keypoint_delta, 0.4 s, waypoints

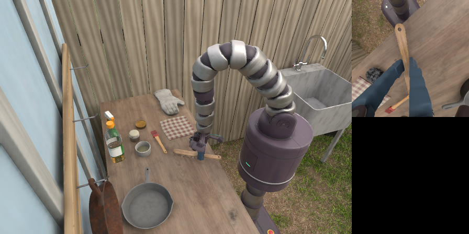R 138 1032 853, 0 100 0, -19 0 -98, 20. Camera 1967, 0 65 76, 100 0 0

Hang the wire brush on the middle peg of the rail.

R473362502533498452524497498
